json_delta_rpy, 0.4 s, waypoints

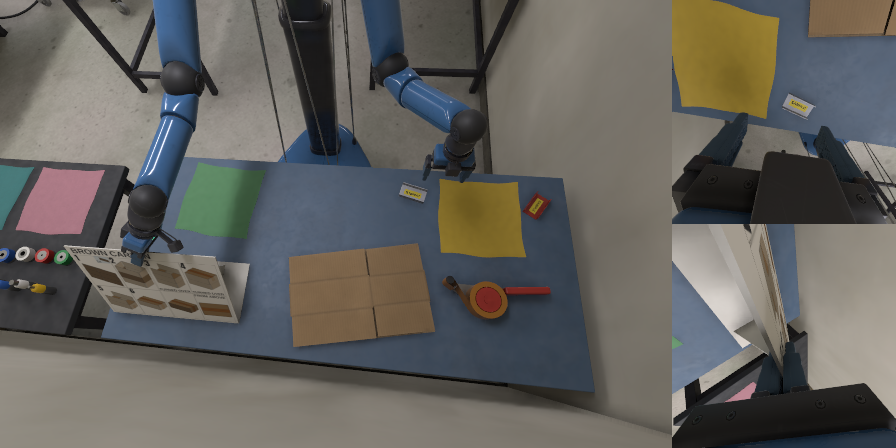R 766 -336 248, 44 -47 -76, 87 1 50, 7. L 448 470 223, 0 0 -100, 0 -100 0, 94. Base. Camera 920 260 1067, -34 -9 -94, -10 99 -6

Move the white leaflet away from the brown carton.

{"right": {"position": {"x": -0.3, "y": 0.3, "z": -3.5}, "rotation": {"roll": 0.0, "pitch": -0.3, "yaw": 0.0}, "grip": 0.00}, "left": {"position": {"x": -0.4, "y": 0.3, "z": 0.0}}, "base": {"forward": 0.1, "left": -0.1, "turn_left": 0.0}}
